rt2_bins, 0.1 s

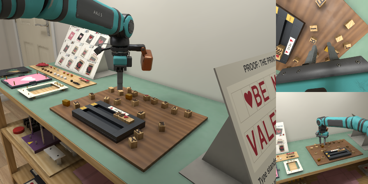R 867 -4 79, -1 0 -100, 88 47 -1, 33. Camera 192 -351 351, 86 34 -37, 38 -92 3

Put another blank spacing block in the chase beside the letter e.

0 135 132 122 128 128 138 179
